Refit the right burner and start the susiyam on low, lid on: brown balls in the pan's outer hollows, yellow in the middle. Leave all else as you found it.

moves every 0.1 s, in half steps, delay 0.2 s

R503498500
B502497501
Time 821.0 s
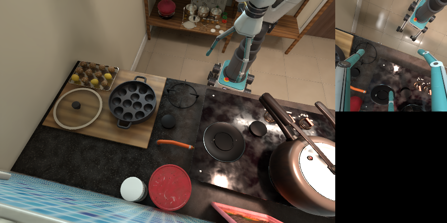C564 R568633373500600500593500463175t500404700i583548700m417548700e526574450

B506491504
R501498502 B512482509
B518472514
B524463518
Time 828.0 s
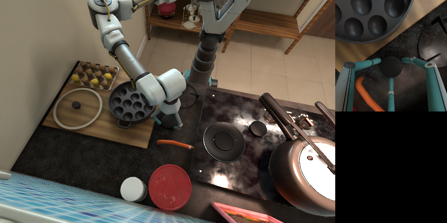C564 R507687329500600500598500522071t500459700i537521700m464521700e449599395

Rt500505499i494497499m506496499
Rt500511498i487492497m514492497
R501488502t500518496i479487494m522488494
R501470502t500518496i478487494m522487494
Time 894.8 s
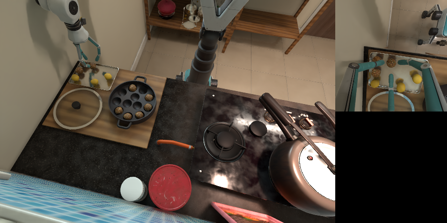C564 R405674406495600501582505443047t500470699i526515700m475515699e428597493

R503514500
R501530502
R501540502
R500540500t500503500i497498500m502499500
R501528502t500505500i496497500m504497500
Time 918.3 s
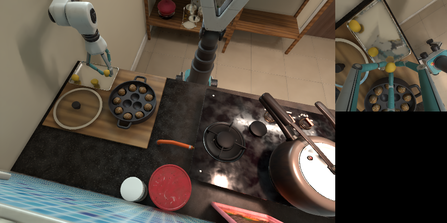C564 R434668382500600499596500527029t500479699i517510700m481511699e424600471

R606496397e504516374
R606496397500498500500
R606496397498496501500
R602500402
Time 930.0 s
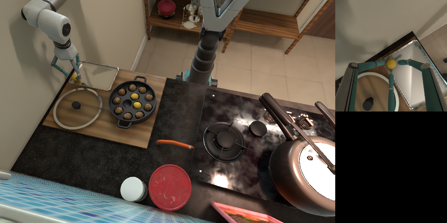C564 R388675385475597505594522527046t500471699i525515699m475515699e423600470

R494532502497500492500t500504500i496497500m504497500
R498518501
R501508502i496498500m504497500
Rt500503500i496498500m504498500
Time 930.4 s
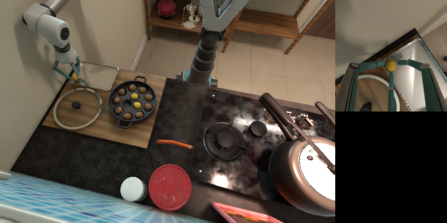C564 R387681385479598504595519527039t500474699i522513699m478513699e423601469

Rt500503500i496498500m504498500
Rt500503500i496498500m504498500
Rt500503501i500500501m501500500
Rt500502500i496498499m504498499
Rt500504498i492495497m507496497
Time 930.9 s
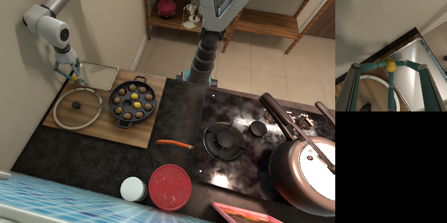C564 R387681385480598504595519527032t500477700i519511700m482511700e423601469

Rt500504498
R503496500t500506499i492495498m508495498
R506482501i492496498
R510466500m507496499
R519440496t500504499i494497499m506497499
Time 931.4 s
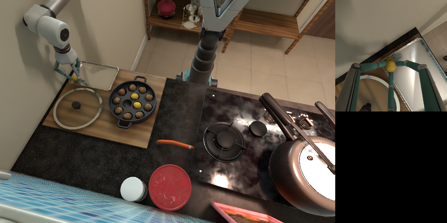C564 R387682385480598504595519527029t500478699i518510699m483510699e423601469

R533422491
R557426477500498497500t500503499
R583446461500498493500
R603470449500498490500
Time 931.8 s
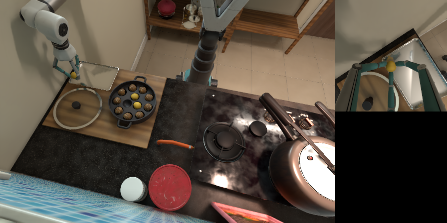C564 R389674385480598504595519527028t500479699i517510700m482510700e423600470

R616486442500498490500
R619492440497498490500e498508445
R624496439497498490500e498504442
R622496437497498490500
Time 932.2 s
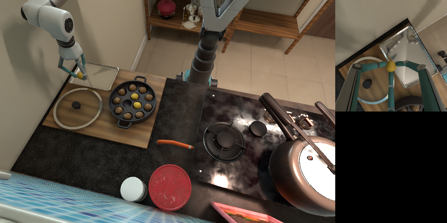C564 R406668376484599503595514528028t500478699i517510700m483510700e423602462

R622496437499498488500
R622496437499498488500
R622496440499498488500
R622496440496498488500
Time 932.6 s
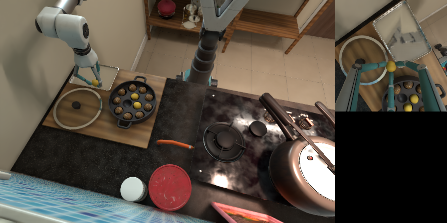C564 R423668367489599502595510529028t500478699i517510700m483510700e423602454

R619498440496496488500
R610508444497498490500
R594522453499498491500
R570542467
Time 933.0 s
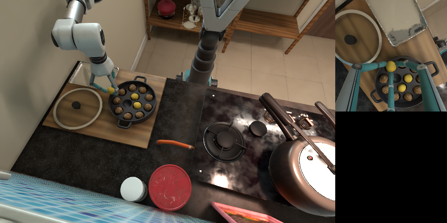C564 R443668356495600501595504530028t500478699i517510700m483510700e425604442

R543556481499498496500
R521556492
R509546499t500502499i496498498m505498498
R503528500t500501500i499499500m502499500
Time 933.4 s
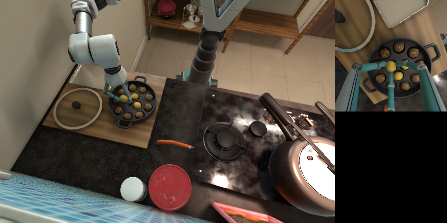C564 R456673350499600501595501531028t500478699i517510700m483510700e427606433

Rt500499500i501500500m499500500
Rt500499500i501501500m499501500
R503498500t500498500i501501500m498501500
Rt500497500i503502500m497502500
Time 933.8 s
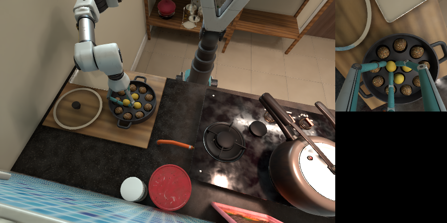C564 R457680349500600501595500531030t500478699i518510700m482510700e428608433

Rt500497500i504503500m496503500
Rt500499500
Ri503502500m496502500
R502498503i503501500m496502500
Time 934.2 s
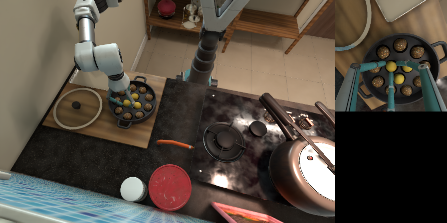C564 R457680349500600500595500531035t500474699i520512700m480511700e428608433

Ri501500500
hold
Rm501500500
Rm501499500
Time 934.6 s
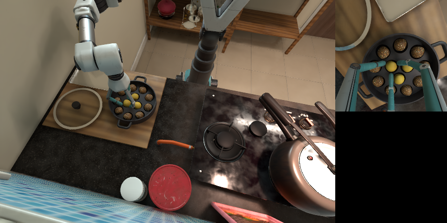C564 R457680349500600500595500531040t500474699i523513699m476514699e428608433

R503494500
R503480500
R508462504
R523446508m501500500
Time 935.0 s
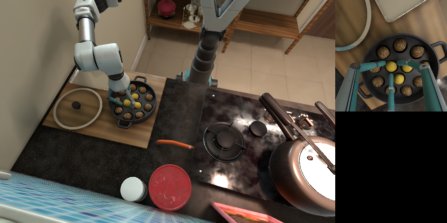C564 R457680349500600500595500531040t500474699i523513699m476513700e428608433

R538442515498502501500e498480501
R543452516
R538468515
R524484510
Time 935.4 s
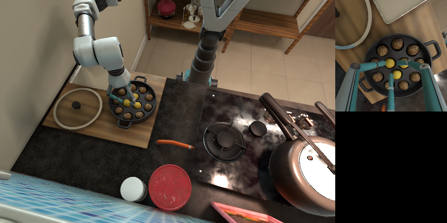C564 R459673350500600500595500531040t500474699i523513700m477513699e427607433

hold
hold
hold
hold
